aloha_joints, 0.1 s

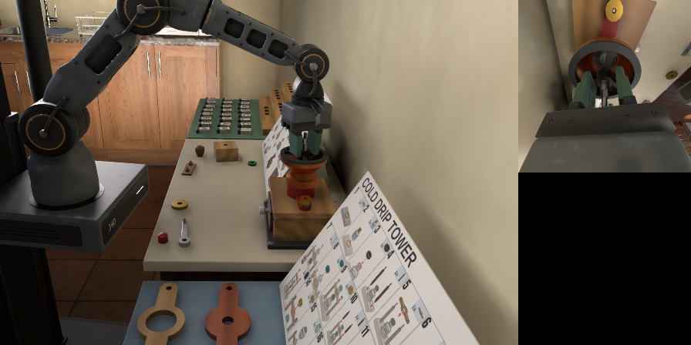R joints -9 34 79 0 66 70, 586 83 197, 1 -1 -100, -87 -49 -1, 33. Torso joints 442. Base. Camera 574 -840 547, -9 91 -41, 99 11 3
[-0.159, 0.601, 1.373, -0.008, 1.158, 1.218, 0.35, 0.442, 0.000, 0.000, 0.000]

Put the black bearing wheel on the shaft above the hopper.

[-0.159, 0.601, 1.374, -0.008, 1.157, 1.219, 0.40, 0.442, 0.000, 0.000, 0.000]
